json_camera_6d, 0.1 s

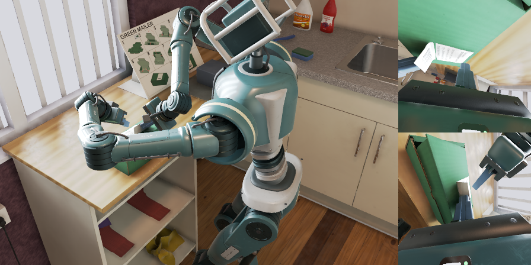R -188 -26 1412, -61 31 73, -57 -81 -13, 0. L -266 -32 1470, 42 29 86, -87 -12 47, 0. Base. Camera 1832, -1 -81 -59
{"right": {"position": [-0.188, -0.026, 1.412], "rotation": [-0.549, 0.492, -0.675, -0.568, -0.813, -0.131], "gripper": 0.000}, "left": {"position": [-0.266, -0.032, 1.470], "rotation": [-0.241, 0.950, -0.198, -0.873, -0.123, 0.473], "gripper": 0.000}, "base": [0.000, 0.000, 0.000]}

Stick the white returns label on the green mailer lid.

{"right": {"position": [-0.188, -0.026, 1.412], "rotation": [-0.549, 0.492, -0.675, -0.567, -0.813, -0.132], "gripper": 0.000}, "left": {"position": [-0.246, -0.032, 1.452], "rotation": [-0.246, 0.949, -0.195, -0.869, -0.127, 0.479], "gripper": 0.000}, "base": [0.000, 0.000, 0.000]}
